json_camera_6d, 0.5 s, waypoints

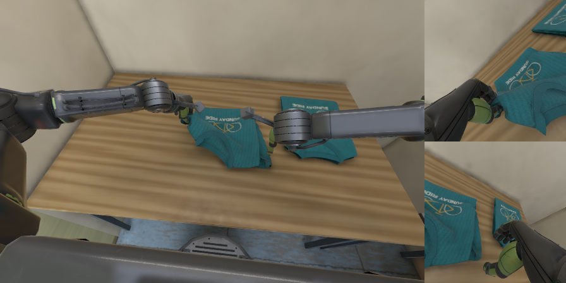R 197 6 564, 0 58 82, 50 -71 50, 58, tips 15 11 125, 21 83 126, 4 83 125, -13 84 121, -28 86 109. L -92 -82 639, 0 55 83, -26 81 -53, 1, tips 17 -43 123, 20 -62 125, 4 -56 127, -12 -52 121, -28 -54 109. Base. Head 6 54. Camera 627, 0 -58 -82
{"right": {"position": [0.197, 0.006, 0.564], "rotation": [-0.867, -0.407, 0.288, 0.498, -0.707, 0.501], "gripper": 0.058, "thumb": [0.015, 0.011, 0.125], "index": [0.021, 0.083, 0.126], "middle": [0.004, 0.083, 0.125], "ring": [-0.013, 0.084, 0.121], "little": [-0.028, 0.086, 0.109]}, "left": {"position": [-0.092, -0.082, 0.639], "rotation": [0.965, 0.217, -0.147, -0.263, 0.806, -0.531], "gripper": 0.001, "thumb": [0.017, -0.043, 0.123], "index": [0.020, -0.062, 0.125], "middle": [0.004, -0.056, 0.127], "ring": [-0.012, -0.052, 0.121], "little": [-0.028, -0.054, 0.109]}, "base": [0.000, 0.000, 0.000], "head": [0.098, 0.950]}

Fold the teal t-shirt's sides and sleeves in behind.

{"right": {"position": [0.197, 0.006, 0.564], "rotation": [-0.868, -0.405, 0.289, 0.497, -0.707, 0.503], "gripper": 0.058, "thumb": [0.015, 0.010, 0.125], "index": [0.021, 0.083, 0.126], "middle": [0.004, 0.083, 0.126], "ring": [-0.013, 0.084, 0.121], "little": [-0.028, 0.085, 0.109]}, "left": {"position": [-0.083, -0.144, 0.633], "rotation": [0.979, 0.171, -0.112, -0.204, 0.819, -0.536], "gripper": 0.000, "thumb": [0.021, -0.081, 0.100], "index": [0.020, -0.042, 0.116], "middle": [0.005, -0.039, 0.119], "ring": [-0.012, -0.052, 0.121], "little": [-0.028, -0.054, 0.109]}, "base": [0.000, 0.000, 0.000], "head": [0.097, 0.950]}
